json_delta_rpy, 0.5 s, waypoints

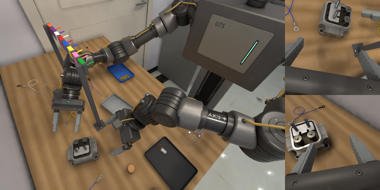R 744 -299 90, 65 53 -55, 70 -69 16, 68. L 646 -135 109, 52 -41 -75, -51 -85 12, 110. Base. Camera 753 79 622, -51 -40 -76, -67 74 6

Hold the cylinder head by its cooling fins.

{"right": {"position": {"x": -10.8, "y": 49.8, "z": 7.7}, "rotation": {"roll": 6.6, "pitch": 5.8, "yaw": 15.7}}, "left": {"position": {"x": 40.6, "y": -34.7, "z": -31.3}, "rotation": {"roll": -2.2, "pitch": -16.9, "yaw": 2.7}}, "base": {"forward": 0.2, "left": 0.0, "turn_left": 0.0}}
